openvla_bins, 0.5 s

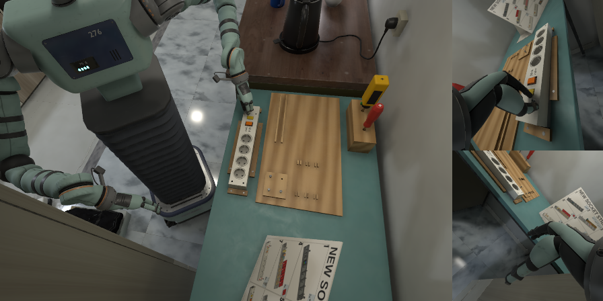R -254 177 750, 10 50 86, 99 4 -13, 81, tips 13 -10 103, 18 89 104, 3 90 105. L 78 -157 965, 12 54 83, -46 -71 53, 6, tips 13 -26 105, 13 -53 105, 5 -37 61. Base. Camera 819, -9 -50 -86

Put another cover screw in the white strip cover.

128 128 128 128 128 128 255 128 128 128 128 128 128 128 128 128 129 129 118 128 130 131 30 128 128 128 128 128 128 128 128 128 128 128 128
